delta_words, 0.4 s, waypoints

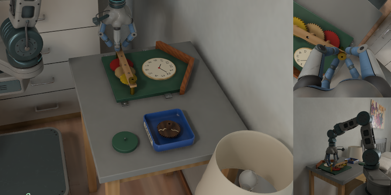R -74 869 1247, 0 100 1, -3 -1 100, 34, tips 0 -26 157, 27 0 158, 0 27 158, -26 0 157. Base. Camera 937, 3 67 74, 100 -4 0

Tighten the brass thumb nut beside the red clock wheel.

R right 1 up 1 ccw 53 close 1t500500500i500500500m500500500r500500500 B500500500
